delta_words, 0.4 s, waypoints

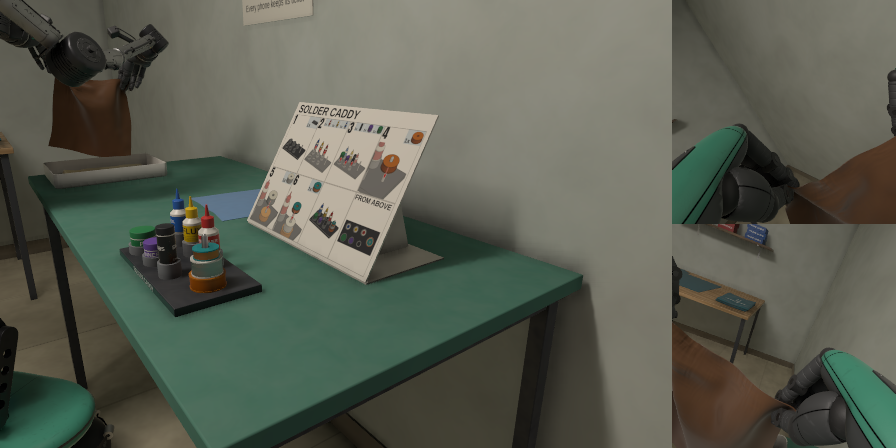R -669 44 1561, -46 88 12, -46 -36 81, 0, tips 15 44 124, 21 51 126, 3 47 125, -13 47 122, -27 49 110. L -825 -3 1494, 13 85 50, 12 49 -86, 0, tips 11 -45 123, 21 -49 125, 4 -51 127, -12 -47 122, -28 -49 109. Base. Camera 334, 0 30 95, 100 0 0

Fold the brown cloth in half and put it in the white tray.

R right 8 up 14 away 13 tipaway 9 tipright 6t505534481i498478489m502490494r500500500l500501500 L right 6 down 13 near 11 tipnear 2 ccw 8 tipleft 1 open 1t508468483i498521490m501514492l500500500 B500500501
